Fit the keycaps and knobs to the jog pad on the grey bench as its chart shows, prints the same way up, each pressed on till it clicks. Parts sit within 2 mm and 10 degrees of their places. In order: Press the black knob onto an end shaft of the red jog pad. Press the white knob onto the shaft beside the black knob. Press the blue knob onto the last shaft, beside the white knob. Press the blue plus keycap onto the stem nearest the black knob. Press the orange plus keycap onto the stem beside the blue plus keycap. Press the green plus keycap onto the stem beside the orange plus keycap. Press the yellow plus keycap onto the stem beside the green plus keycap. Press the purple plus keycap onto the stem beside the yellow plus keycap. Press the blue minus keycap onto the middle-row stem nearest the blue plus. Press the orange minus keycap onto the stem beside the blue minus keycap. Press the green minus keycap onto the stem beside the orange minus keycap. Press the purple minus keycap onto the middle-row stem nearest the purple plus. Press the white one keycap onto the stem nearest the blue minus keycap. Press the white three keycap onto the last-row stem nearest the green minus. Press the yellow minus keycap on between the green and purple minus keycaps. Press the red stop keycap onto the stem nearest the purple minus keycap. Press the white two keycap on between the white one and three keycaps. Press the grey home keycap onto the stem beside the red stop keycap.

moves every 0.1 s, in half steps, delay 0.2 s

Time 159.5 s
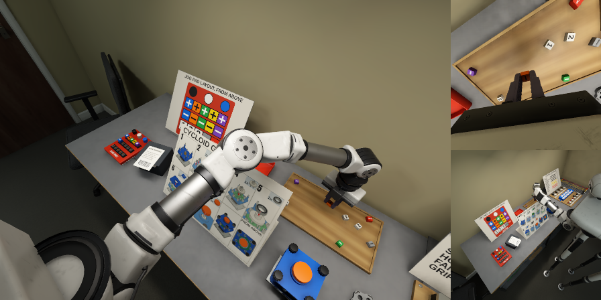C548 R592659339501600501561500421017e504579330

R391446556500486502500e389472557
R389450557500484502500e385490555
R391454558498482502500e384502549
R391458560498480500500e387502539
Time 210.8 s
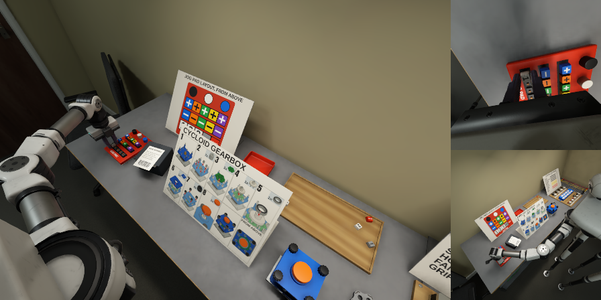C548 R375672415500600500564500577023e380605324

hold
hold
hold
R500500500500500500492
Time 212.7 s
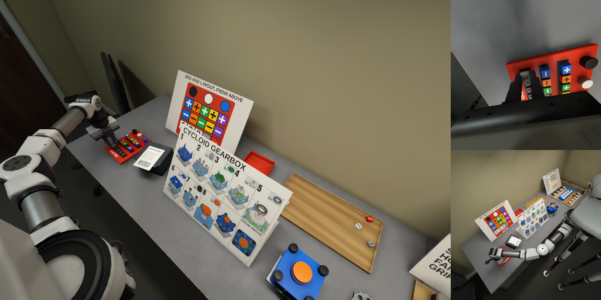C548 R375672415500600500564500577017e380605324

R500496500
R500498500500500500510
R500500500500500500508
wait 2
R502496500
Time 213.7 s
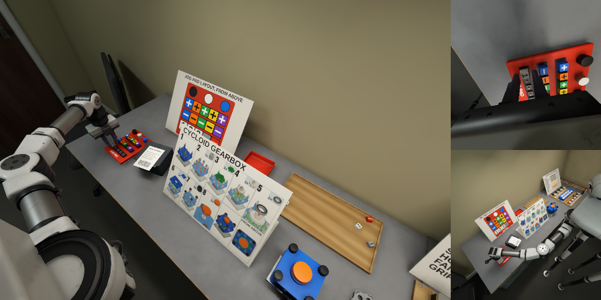C548 R375666415500600500564500577025e379602324

R592422501500514500500
R606432498500520500500
R612442499500526498500
R614446499500528498500
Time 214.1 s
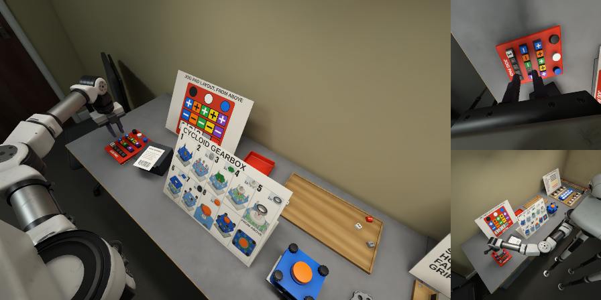C548 R393650414499600500571500570025e380593324

R614450499500532500500
R615452497500534500500
R615454495498534500500
R615456495498534500500
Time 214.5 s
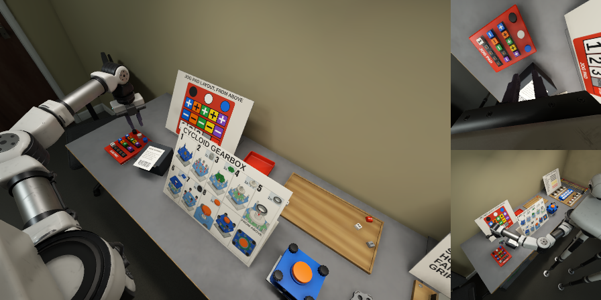C548 R417640414500600501585500552025e385587328

R615458495500534500500
R615462495500536498500e546490532
R615462491500538498500
R613466487500538500500
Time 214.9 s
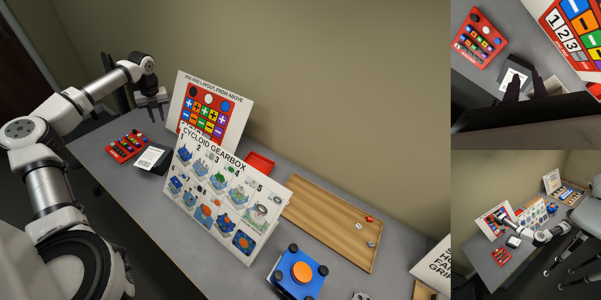C548 R442631412500600500596500529025e395583335

R614468483500538500500
R614476477500538500500
R615482469500538500500
R615488463500538500500
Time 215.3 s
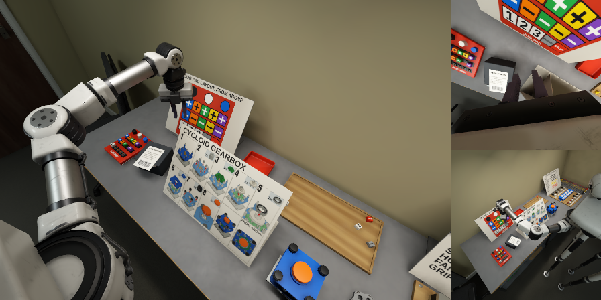C548 R466624409500600500600500501025e406580341

R614496457500536498500
R610504449500534498500
R609512442500532500500
R607518438500530500500
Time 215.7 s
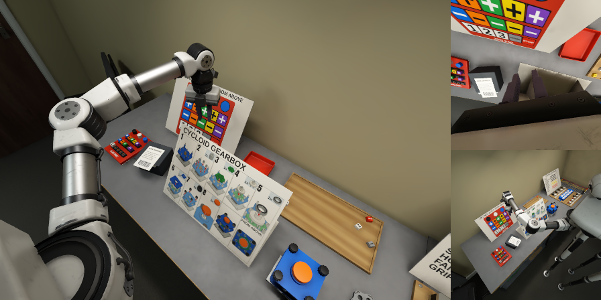C548 R490623399500600500597500474025e417579346

R606524434500528500500
R602526432500528500500
R602530430498524498500
R600534428498522498500e565522515
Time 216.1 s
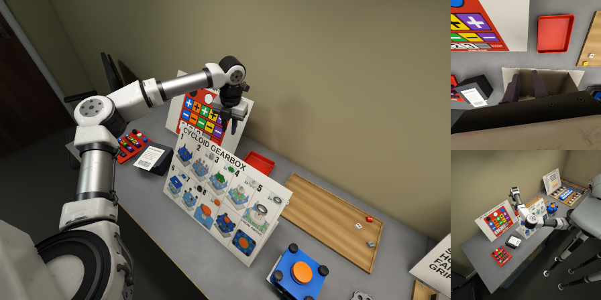C548 R512628386499600501589501454025e429580349

R598536426500520500500e571524514
R598538424500518500500e575522510
R597540421500514500500e576516504
R595544421500512500500
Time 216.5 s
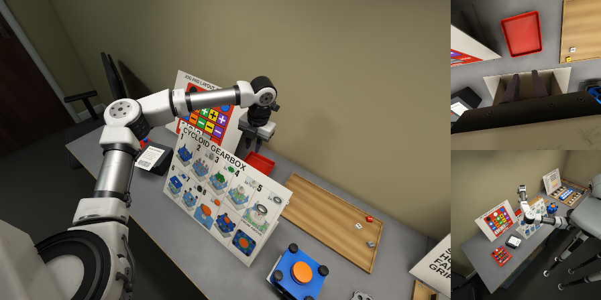C548 R533635370499600500581500441025e444584352

R595546421500510498500
R592546423500506498500
R580546430
R565542443
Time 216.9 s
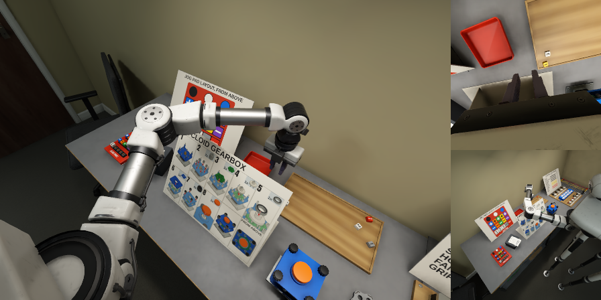C548 R553645353500600500577500436025e462588351

R541538463
R522532480
R507524493
R502516498
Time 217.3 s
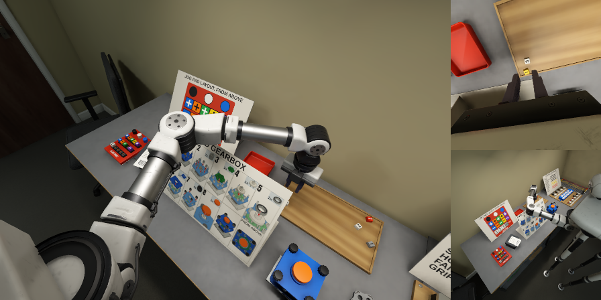C548 R562653344500600500577500436025e472592350

R500508500
hold
hold
hold
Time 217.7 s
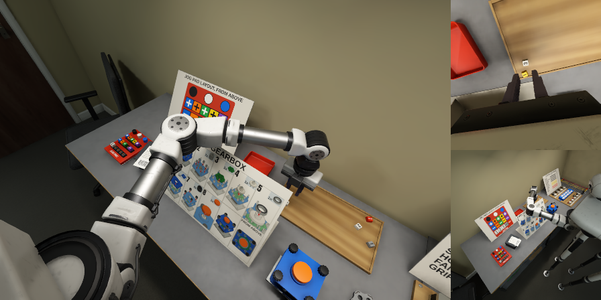C548 R563655344500600500577500436025e472593350

R500500500500502500500e502472496
Re507442491
R502498500e509428485
Re514426479
R500500500e516428475
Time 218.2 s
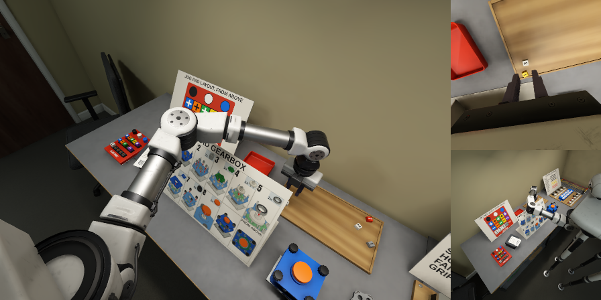C548 R563655344500600500576500435025e473583348

Re516434473
R500500498e518438471
Re518448471
hold
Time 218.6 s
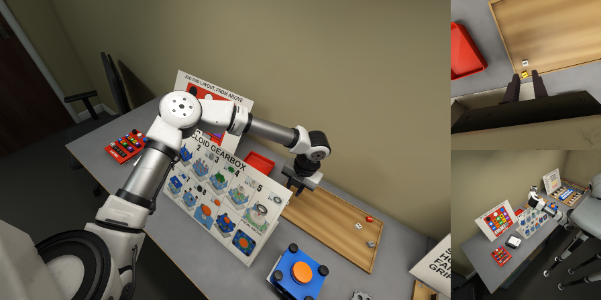C548 R563655344500600500576500435025e476569342

hold
hold
R498522502
R498546502e501542518
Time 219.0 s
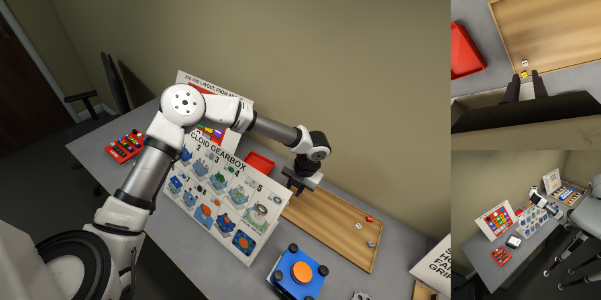C548 R563655344500600500576500435025e477565340

R498562500e496570530
R498564502498500500500e498564524
R498562500e505546512
R498556500e509534507
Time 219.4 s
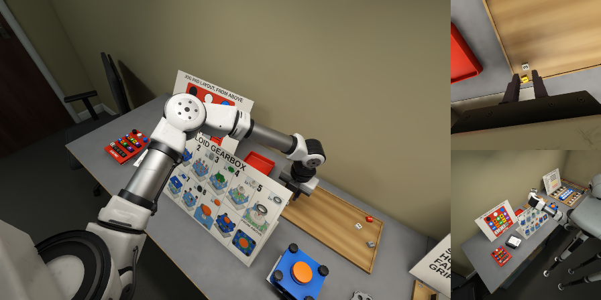C548 R562667344500600500576500435025e477576345

R500544500
R500532500
R500520500
R500512500
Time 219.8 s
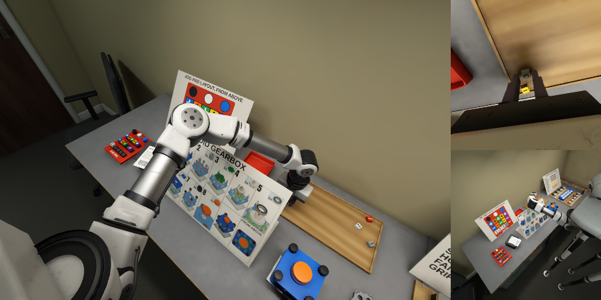C548 R562676344500600499576500435025e478582346

R500506500
hold
hold
R500502500500500500484
hold
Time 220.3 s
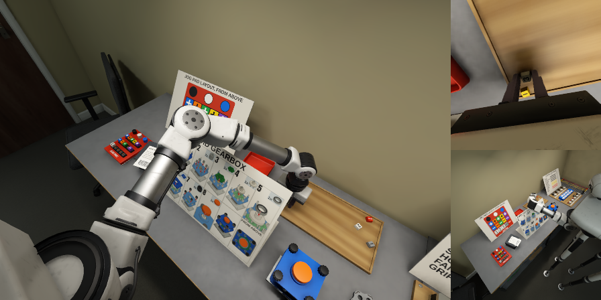C548 R562678344500600500576500435025e479583346

hold
hold
hold
hold
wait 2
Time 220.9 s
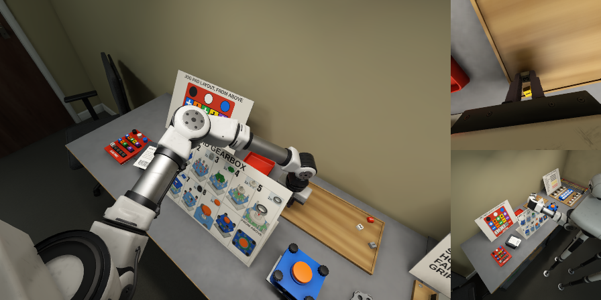C548 R562678344500600500576500435017e479583346

R500476500
R496446504
R476416522500502500500
R455402541500504500500
R435404557500508500500e421466512
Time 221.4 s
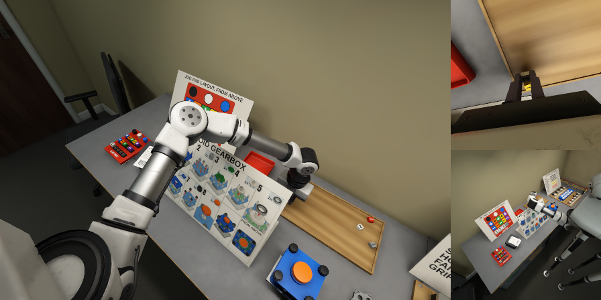C548 R560668346500600500576500435017e475577346

R424414568500510502500e410490517
R416426576500512502500e404508518
R411432579500514500500
R405438579500518500500
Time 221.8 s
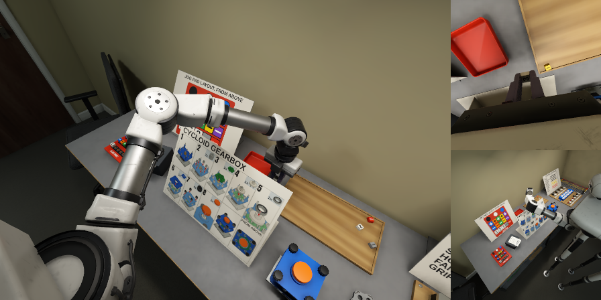C548 R545649359500600500571500430017e457573348

R406442577500520500500e420498500
R406446577500522502500e426516502
R403452579500522502500
R402454576500524500500
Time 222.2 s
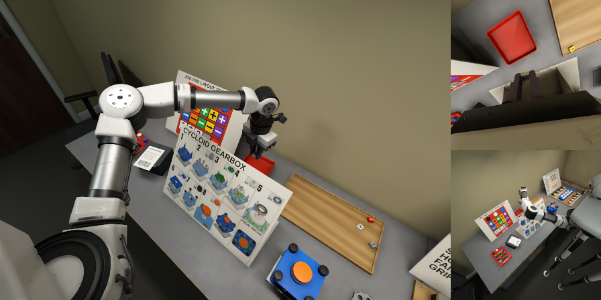C548 R526637376500600500560500420017e439573349

R400456574500526500500
R398458572500528500500
R398464570500528500500
R394468566500530500500
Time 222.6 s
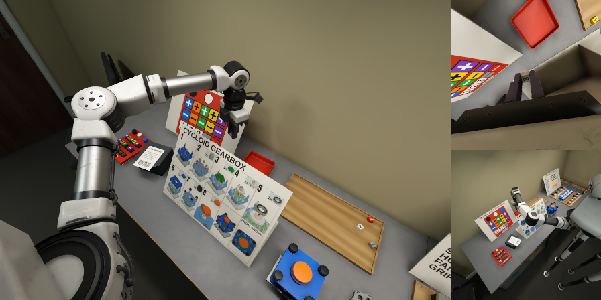C548 R505627392500600499544499410017e426572346

R393472562502534502500
R389480555502538500500
R388488549500540500500
R383498539500540500500
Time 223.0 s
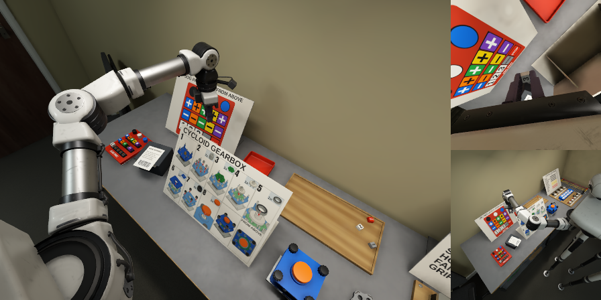C548 R482621405500600500521500402017e416573343

R383508531502542500500
R382520521502542500500e442508473
R383528513500542500500e442508469
R383536505500540502500
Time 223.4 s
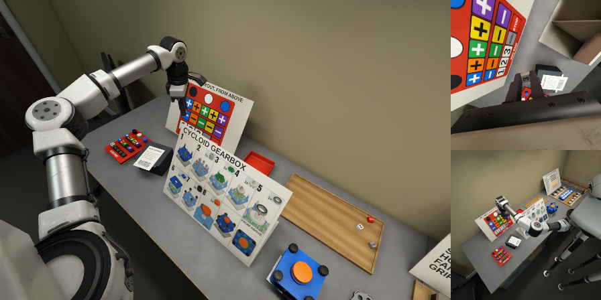C548 R457622412500600500491500400017e404575339

R382544499500538502500
R382548495500536500500
R384550495500534500500
R384554493502532500500
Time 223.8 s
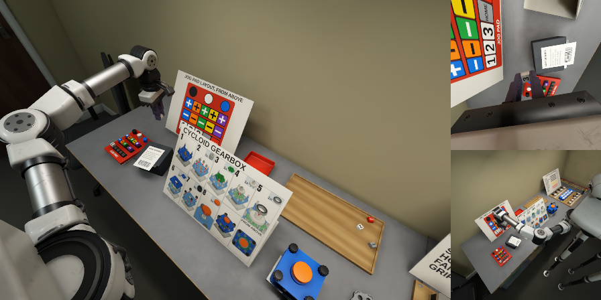C548 R432631412500600499464499407017e391580332

R384558491502528500500
R384562491500524500500
R387566489500522500500
R394566490500518500500
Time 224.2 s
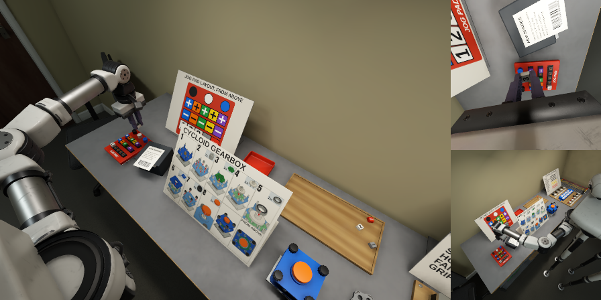C548 R408643411500600500445500417017e381588324

R404566490500514502500
R420564492500508502500
R438558493
R464550495
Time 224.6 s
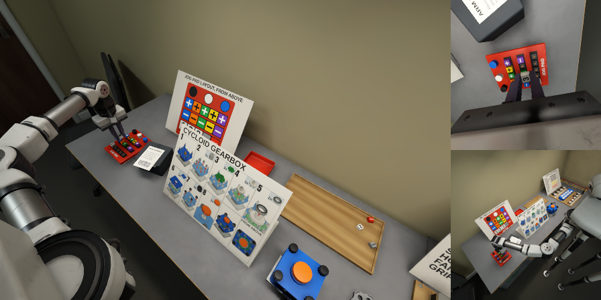C548 R387657409500600499436499423017e376595319

R484542499
R494530500
R498518500
R500508500
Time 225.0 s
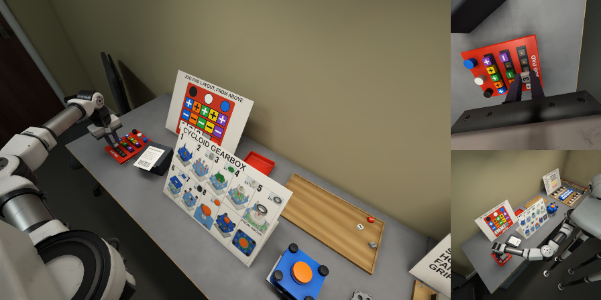C548 R382666408500600499436499423017e375600318

hold
hold
R502500500500502500500
hold
R500500500
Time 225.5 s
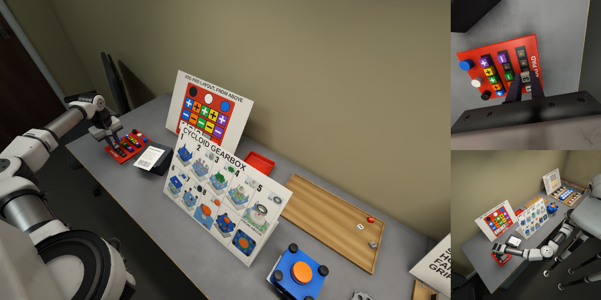C548 R382667408500600499436499423017e375600318

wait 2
R500508500
R500518500502500498500
R502520502
R500516502
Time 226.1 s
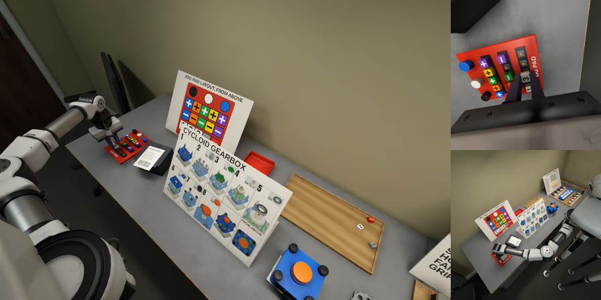C548 R382669408500600500436500424017e374601318

R500514500
R500518500
R500520500
R500522500
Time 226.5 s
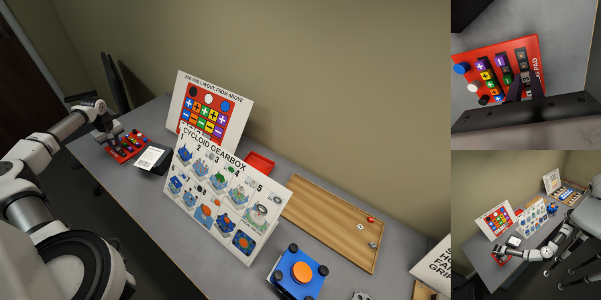C548 R382672408500600500436500424017e375603318

hold
hold
R500508500
R500496500
R500492500
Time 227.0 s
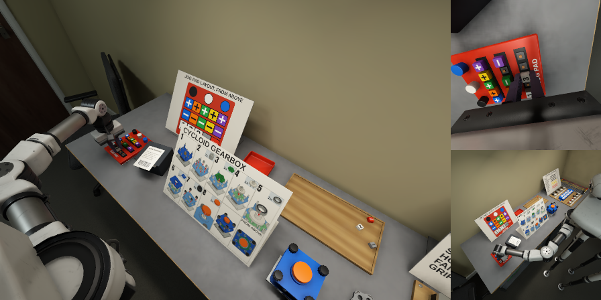C548 R382673408500600501435501424017e375603318

hold
hold
hold
hold
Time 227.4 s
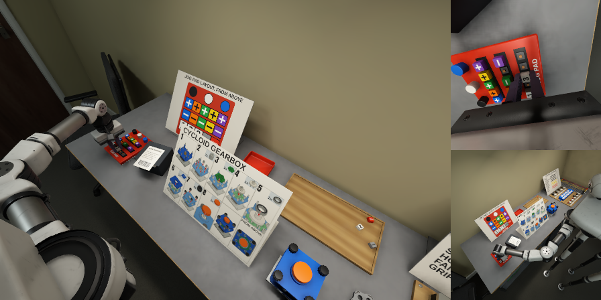C548 R382672408500600500435500424017e374603318

R500496500
R500500500500500500510
R500500500500500500508
hold
hold
